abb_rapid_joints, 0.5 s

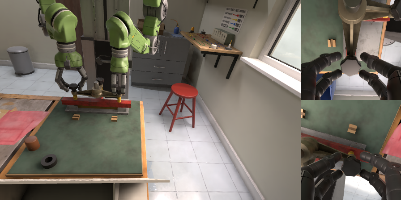R joints -30 -61 74 98 124 143 -134, 274 -86 136, 1 0 -100, 30 -95 0, 32, tips 19 -23 147, 18 24 146, -18 24 146, -18 -24 147. L joints -26 -47 52 113 104 165 130, 274 104 134, 1 0 -100, -100 1 -1, 32, tips 19 24 147, 18 -25 146, -18 -24 146, -18 24 147. Torso joints 714. Base. Camera 872 153 487, -82 13 -55, 7 99 12
T_ROB_R: MoveAbsJ [-30.0,-61.3,73.7,98.5,123.8,143.0,-133.8], vmax, fine, tool0;
T_ROB_R: g_MoveTo 31.7;
T_ROB_R: Set_thumb [18.6,-23.5,146.7];
T_ROB_R: Set_index [18.4,24.2,146.5];
T_ROB_R: Set_middle [-18.4,24.1,146.4];
T_ROB_R: Set_ring [-18.4,-24.2,146.9];
T_ROB_L: MoveAbsJ [-26.1,-47.2,52.5,113.3,104.3,165.0,130.2], vmax, fine, tool0;
T_ROB_L: g_MoveTo 32.4;
T_ROB_L: Set_thumb [18.6,23.8,146.8];
T_ROB_L: Set_index [18.4,-24.6,146.4];
T_ROB_L: Set_middle [-18.4,-24.4,146.5];
T_ROB_L: Set_ring [-18.4,23.9,146.7];
Set_torso [713.5];
Set_base [0.0,0.0,0.0];

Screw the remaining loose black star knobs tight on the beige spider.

T_ROB_R: MoveAbsJ [-29.8,-64.5,77.8,95.7,126.5,139.4,-153.4], vmax, fine, tool0;
T_ROB_R: g_MoveTo 0.0;
T_ROB_R: Set_thumb [18.6,3.0,136.2];
T_ROB_R: Set_index [18.4,-11.4,131.4];
T_ROB_R: Set_middle [-18.4,-11.1,131.4];
T_ROB_R: Set_ring [-18.4,11.8,131.0];
T_ROB_L: MoveAbsJ [-26.0,-47.1,52.2,113.6,105.0,164.5,152.8], vmax, fine, tool0;
T_ROB_L: g_MoveTo 0.4;
T_ROB_L: Set_thumb [18.6,-2.7,136.0];
T_ROB_L: Set_index [18.4,9.9,131.6];
T_ROB_L: Set_middle [-18.4,10.6,131.2];
T_ROB_L: Set_ring [-18.4,-11.7,131.3];
Set_base [0.0,-0.1,0.0];
